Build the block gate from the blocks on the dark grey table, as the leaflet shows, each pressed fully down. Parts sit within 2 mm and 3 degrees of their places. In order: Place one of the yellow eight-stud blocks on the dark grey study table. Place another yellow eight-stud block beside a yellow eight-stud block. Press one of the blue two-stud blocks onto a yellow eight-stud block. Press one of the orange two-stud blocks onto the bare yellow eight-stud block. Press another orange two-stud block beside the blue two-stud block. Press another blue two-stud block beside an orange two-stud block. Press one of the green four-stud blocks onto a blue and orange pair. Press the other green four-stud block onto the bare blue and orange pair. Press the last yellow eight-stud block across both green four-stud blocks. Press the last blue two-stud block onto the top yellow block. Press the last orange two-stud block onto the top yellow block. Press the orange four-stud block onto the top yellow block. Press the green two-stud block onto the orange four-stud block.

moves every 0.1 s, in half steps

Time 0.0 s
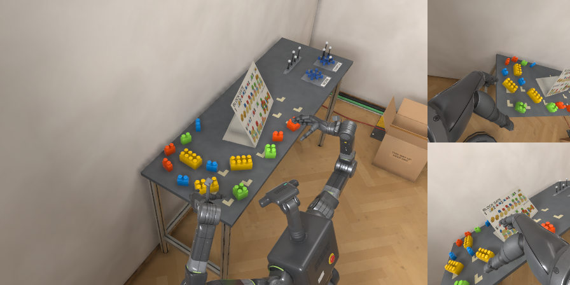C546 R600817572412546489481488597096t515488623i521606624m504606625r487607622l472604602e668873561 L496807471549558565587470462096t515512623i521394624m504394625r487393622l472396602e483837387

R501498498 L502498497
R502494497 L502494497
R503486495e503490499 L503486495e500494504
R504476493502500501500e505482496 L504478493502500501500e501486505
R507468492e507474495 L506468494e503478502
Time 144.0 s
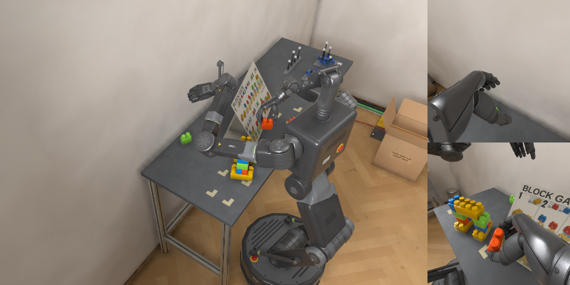C546 R569840609495585448401500510050t515513624i521578625m503578626r488571622l472573609e662841637 L484805625486580559598503520080t516501625i521406626m504406626r487405621l473408608e494805536

R440446439499506502500e393506503
R434450443501506503500t501522496i500488498m501492498
R426458450502508501500
R421470457500508500500
R433494464500506500500
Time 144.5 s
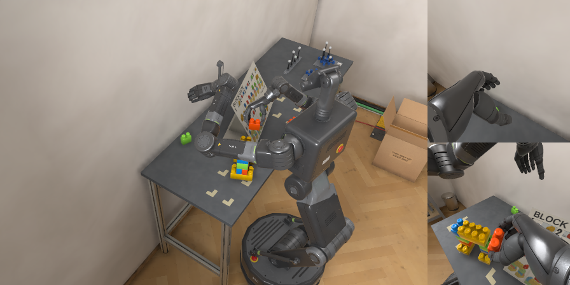C546 R549829596492585448401500516050t515513624i521578625m504579626r488571622l472573609e633840638 L484805625486580559598503520080t516501625i521406626m504406626r487405621l473408608e494805536

R450518470
R475542482499502502500
R494556493
R504552502
R504536500
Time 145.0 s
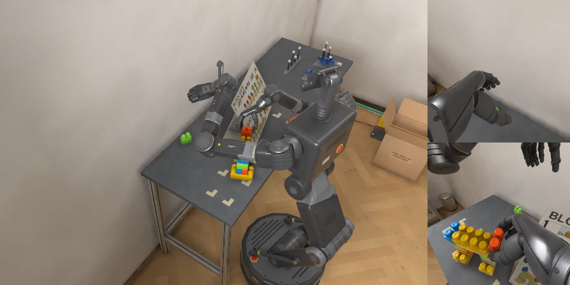C546 R542839593491585448402500518050t515513624i521578625m504579626r488571622l472573609e632845633 L484805625486580559598503520080t516501625i521406626m504406626r487405621l473408608e494805536

R503518499
R502504501502500501500
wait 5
R503498499
hold
hold
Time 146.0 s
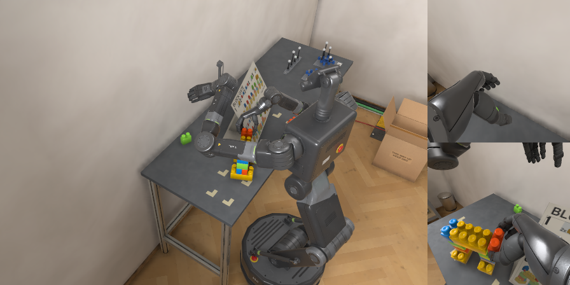C546 R543842593490585449402500518050t515513624i521578625m504579626r488571622l472573609e633846633 L484805625486580559598503520080t516501625i521406626m504406626r487405621l473408608e494805536

R503500493
R503504488498500499500
R502506490
R502508496
R501510498
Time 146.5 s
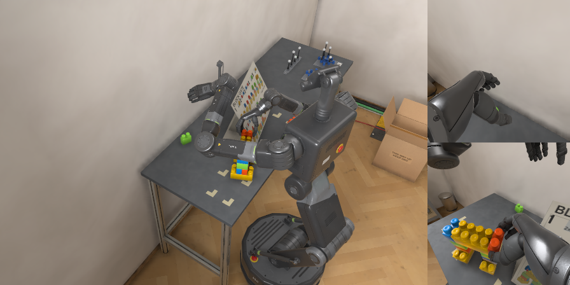C546 R543843591491585448402500518050t515513624i521578625m504579626r488571622l472573609e634847632 L484805625486580559598503520080t516501625i521406626m504406626r487405621l473408608e494805536

R501514498
R503514499
R503514499t502521496m500491498
R503512499
R501510498
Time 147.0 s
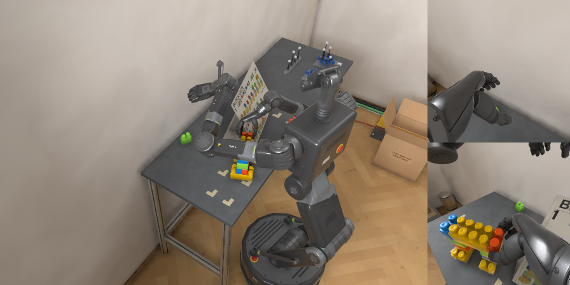C546 R543847591491585448402500518050t516513624i521578625m504579626r488571622l472573609e636848631 L484805625486580559598503520080t516501625i521406626m504406626r487405621l473408608e494805536

R501506498
hold
Rt501523496
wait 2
R503498499t500512499i500493499m500496499
Rt500499500i500499500m500499500
R501498498i500501500m500501500r500501500l500501500
Rt500499500i500502500m500502500r500502500l500502500
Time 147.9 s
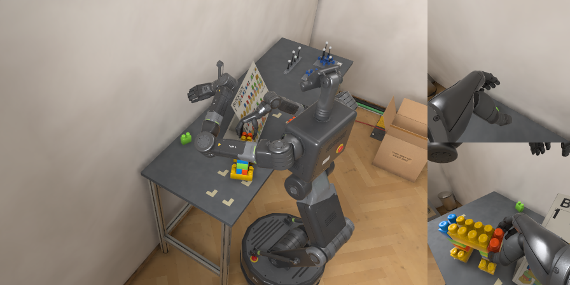C546 R543848591491585448402500518053t516511624i522579625m504579625r488571622l472573609e636848631 L484805625486580559598503520080t516501625i521406626m504406626r487405621l473408608e494805536

Rt500499500i500502500m500503500r500503500l500503500
Rt500498500i500503500m500503500r500504500l500504500
Rt500493500i500508500m500508500r500513500l500513500
Rt499489500i500513500m500512500r500520500l501516499
Rm500511500r500517500l501513498 L501498498
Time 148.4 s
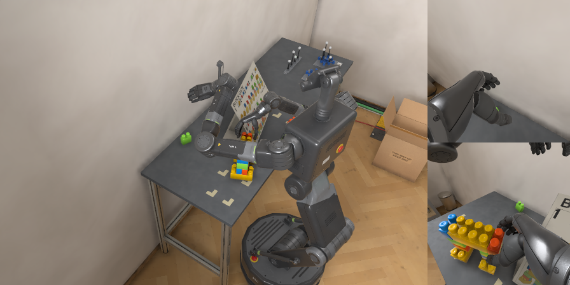C546 R543848591491585448402500518073t516502624i522591625m504590626r488589622l473590609e636848630 L484805625486580559598503520080t516501625i521406626m504406626r487405621l473408608e494805536

Rr500510500
Rl499504498
R503492499
R503466499
R504440502
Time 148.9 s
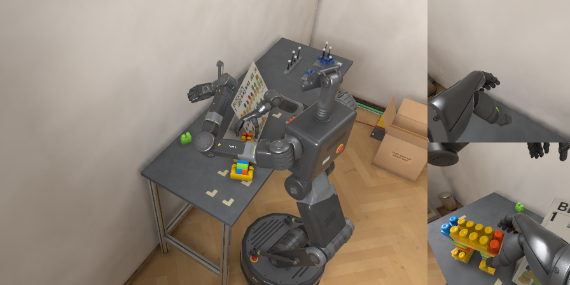C546 R543843591491585448402500518080t515499624i522594625m504594625r488595622l473592608e635847631 L484805625486580559598503520080t516501625i521406626m504406626r487405621l473408608e494805536

R516434518500504500500
R533444537500510500500
R552472559500516500500
R562498571500520500500
R567516575500520500500e600502507
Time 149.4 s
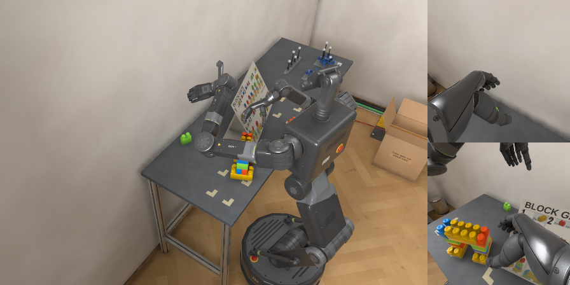C546 R554835605484585450405500530080t515499624i522594625m504594625r488595622l473592608e643843637 L484805625486580559598503520080t516501625i521406626m504406626r487405621l473408608e494805536

R567522575500520500500
R567526570501520498500
R567530569501520498500
R569534565500520500500
R571536561500520500500
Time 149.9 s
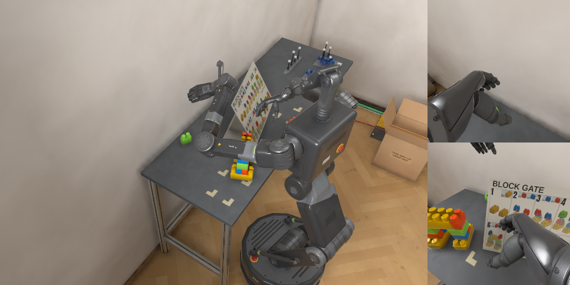C546 R572843623475585453412500547080t515499624i522594625m504594625r488595622l473592608e673840635 L484805625486580559598503520080t516501625i521406626m504406626r487405621l473408608e494805536

R571538557500520500500e605474467
R573540556500520500500e601472458
R576538555500520500500
R578534551501520498500
R582530547501522498500e580470442
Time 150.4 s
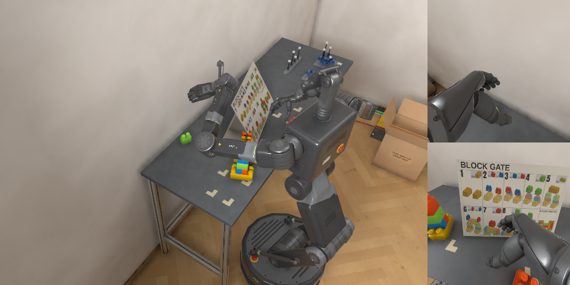C546 R592853638467585459422500563080t515499624i522594625m504594625r488595622l473592608e699832623 L484805625486580559598503520080t516501625i521406626m504406626r487405621l473408608e494805536

R585528544500524500500e571480427
R589524541500524500500e560490418
R589520537501524498500
R577526529501520498500
R562532524501516498500
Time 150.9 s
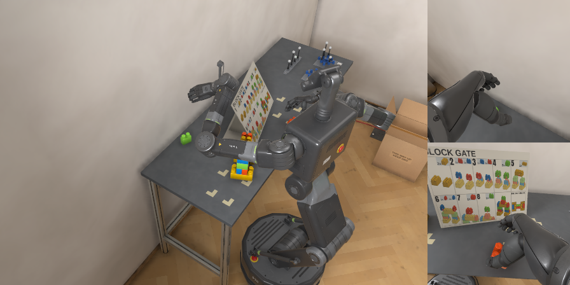C546 R614860647459585467436499577080t515499624i522594625m504594625r488595622l473592608e713829602 L485805625486580559598503520080t516501625i521406626m504406626r487405621l473408608e494805536

R534532513
R510528502498504499500
hold
R496504498
hold
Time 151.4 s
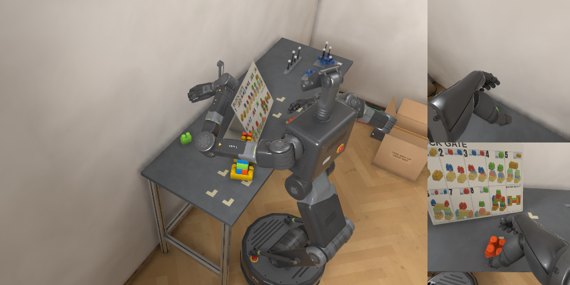C546 R617865649458585467439500579080t515499624i522594625m504594625r488595622l473592608e714830597 L484805625486580559598503520080t516501625i521406626m504406626r487405621l473408608e494805536

hold
R499498497
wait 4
R496498498
hold
R496498498
hold
hold
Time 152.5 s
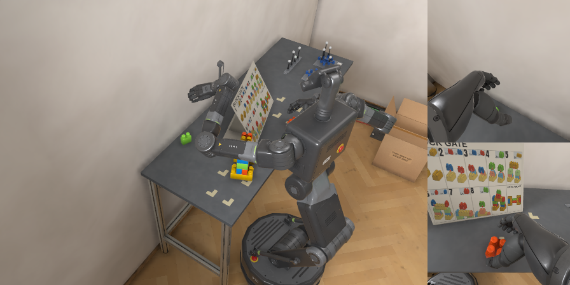C546 R617865649458585467439500579080t515499624i522594625m504594625r488595622l473592608e714830598 L484805625486580559598503520080t516501625i521406626m504406626r487405621l473408608e494805536

R498524499t500504500i499496500m500497500r500498500l500496501
R497550501502498501500t500509500i499491500m500492500r500493500l500491501
R498560499t500513500i500487500m500488500r500489500l499488501
R498554499t500512500i500487500m500488500r500489500l499492499
R499536497t500501500i500499500m500496500l499501499
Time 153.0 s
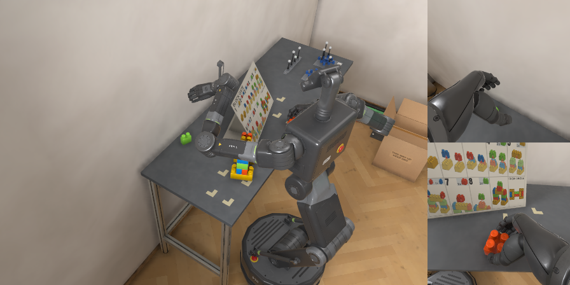C546 R617875649458585467438500578060t515509624i521583625m504585625r488586622l473580610e712834596 L484805625486580559598503520080t516501625i521406626m504406626r487405621l473408608e494805536

R498518499t500511499i500494499m500497499r500493500l500500499
Rt502528495i500486498m500494498
Rt504545486i499476495m500488497r500496500
R499498497t504544485i499475495r500493499
Rt503544485i499473494m501486497l500497501
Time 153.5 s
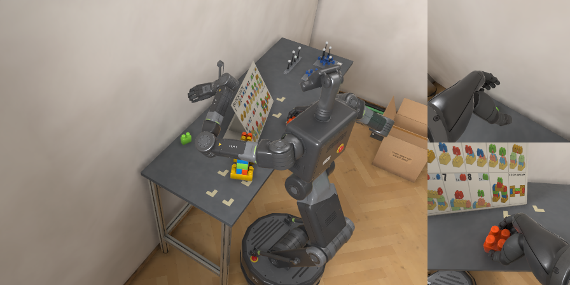C546 R616879649458585468438499579049t516516624i520580625m503581625r487580622l473579609e712834595 L484805625486580559598503520080t516501625i521406626m504406626r487405621l473408608e494805536

Rt502540487i500474495m501487498
Rt501535490i500478496m501488498
R498496499t500528494i500482498m500492499r501495499
R498482499t499520496i500487499m500494499r501497499
R495462496501498498500t498514498i500490500m500496500
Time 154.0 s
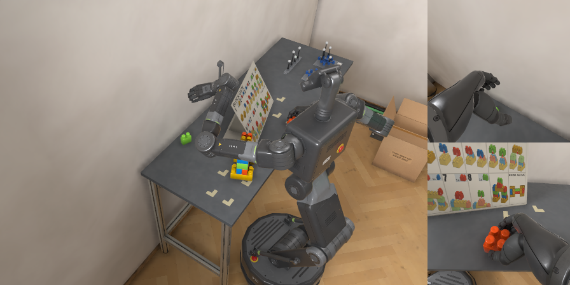C546 R616878649458585468438499579050t516515625i521580625m504580625r488579622l473576610e712834596 L484805625486580559598503520080t516501625i521406626m504406626r487405621l473408608e494805536

R481440484501490498500t498511498i500492499r500498500
R462422473500482500500
R445416461500476500500t500518497i500489498m501495499
R435416455500472500500t502527495i500486498m501493499r500496499
R429422454499468502500t502531493i500484497m500492498
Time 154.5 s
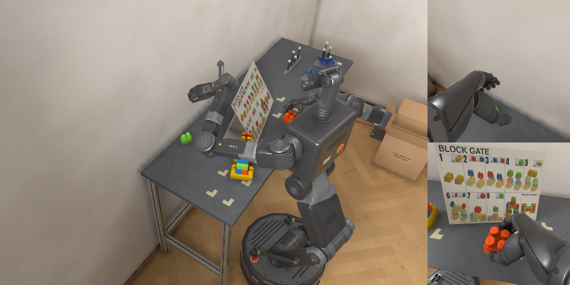C546 R606859642464585462426499567050t514514624i521579625m504579625r488580622l473576610e711829609 L485805625485580559598503520080t516501625i521406626m504406626r487405621l473408608e494805536

R426426455499468502500
R425432457499470502500e448466602
R429440463502474501500t502529494e436480587
R427442457502476501500t502528494m500493499e415514569
R421440446499476502500t502526495i499486498e393538556
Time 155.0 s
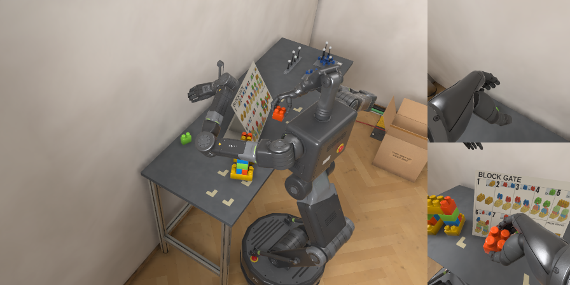C546 R589844633475586455412499548050t515514624i521579625m504579625r488579621l473576610e695825633 L484805625485580559598503520080t516501625i521406626m504406626r487405621l473408608e494805536

R422446435499478502500t502524495i499487498m500494499r500497500e383542547
R426448426499480502500t501522496i499488498m501495499e379536539
R431454420501484503500t501521496
R433460412501486503500
R435470408499488502500t501522496
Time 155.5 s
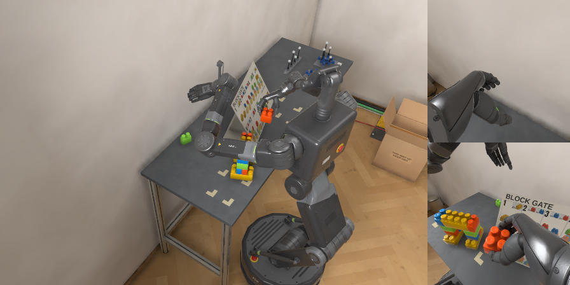C546 R568830613483585450405498530050t515514624i521579625m504580625r487580622l473576610e664834643 L484805625486580559598503520080t516501625i521406626m504406626r487405621l473408608e494805536

R437476407500490500500t501524496i500486498m500494499
R438482405500490500500t501526495i500485498m500493499r500496500
R438486405499490502500
R438490405499492502500
R440492406501492503500
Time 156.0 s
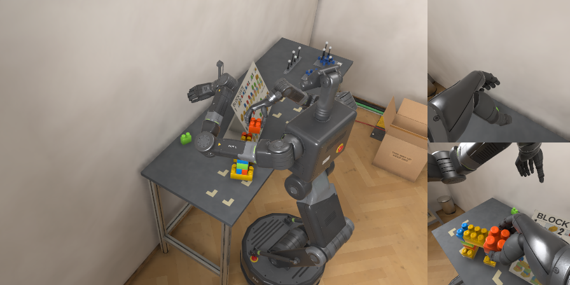C546 R550827589487585449402498521050t515514624i521579625m504580625r487579622l473576610e632837641 L484805625486580559598503520080t516501625i521406626m504406626r487405621l473408608e494805536

R446500411501492503500
R454512424500494500500
R470522451500496500500
R488528479
R502522496
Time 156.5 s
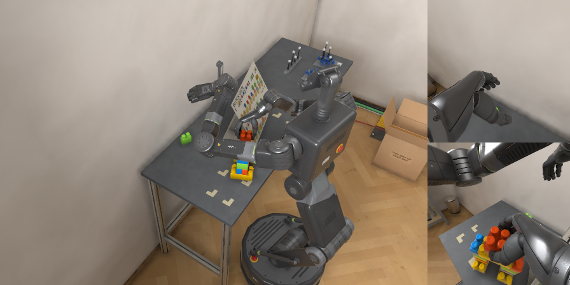C546 R539831573490585449401498516050t515514624i521579625m504580625r487579622l473576610e617839633 L484805624486580559598503520080t516501625i521406626m504406626r487405621l473408608e494805536

hold
R504500502
hold
hold
hold
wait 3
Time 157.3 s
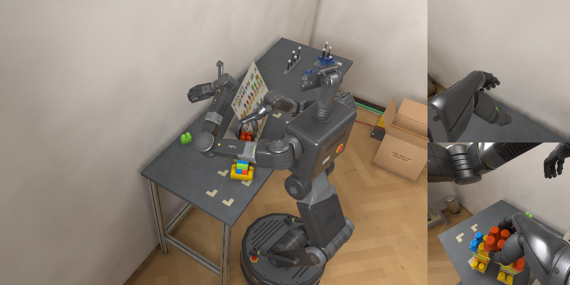C546 R539832573490585449401498516050t515514624i521579625m504580625r487579622l473576610e618840633 L484805625486580559598503520080t516501625i521406626m504406626r487405621l473408608e494805536

R504498500
R506498501
hold
hold
hold
R501500498497502501500
